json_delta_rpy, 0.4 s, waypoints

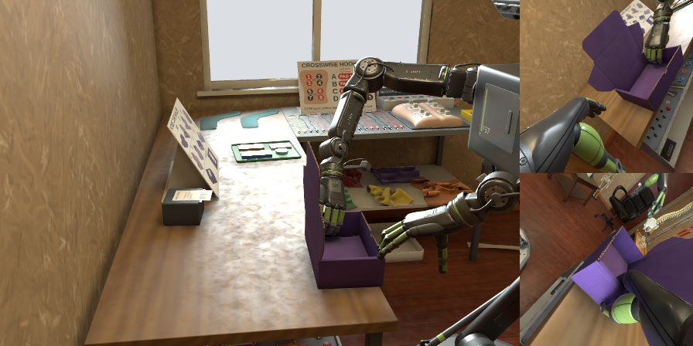R 500 -79 795, 22 0 -98, 0 100 0, 5, tips 15 47 123, 21 67 125, 4 67 124, -12 67 121, -27 68 109. L 420 306 914, 14 -10 -99, -86 48 -17, 96, tips 15 13 123, 21 -105 124, 4 -106 125, -13 -107 121, -28 -104 102. Base. Camera 802 1171 1447, -8 -93 -36, -100 9 -2

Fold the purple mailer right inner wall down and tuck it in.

{"right": {"position": {"x": 1.5, "y": 6.4, "z": -0.1}, "rotation": {"roll": 0.0, "pitch": -0.1, "yaw": 0.0}, "grip": 0.00, "thumb": {"thumb_x": 1.0, "thumb_y": 8.6, "thumb_z": -3.1}, "index": {"index_x": -0.3, "index_y": -5.7, "index_z": -1.3}, "middle": {"middle_x": 0.0, "middle_y": -1.6, "middle_z": -0.6}, "ring": {"ring_x": 0.1, "ring_y": -1.5, "ring_z": -0.4}, "little": {"little_x": -0.1, "little_y": 0.2, "little_z": 0.0}}, "left": {"position": {"x": 1.4, "y": 54.2, "z": 4.8}, "rotation": {"roll": -1.0, "pitch": -5.0, "yaw": -5.9}, "thumb": {"thumb_x": -0.8, "thumb_y": 0.2, "thumb_z": 0.4}, "index": {"index_x": -0.1, "index_y": 0.7, "index_z": 0.6}, "middle": {"middle_x": -0.1, "middle_y": 0.0, "middle_z": -0.2}, "ring": {"ring_x": -0.7, "ring_y": 0.1, "ring_z": 0.0}, "little": {"little_x": 0.7, "little_y": 0.7, "little_z": 0.4}}}
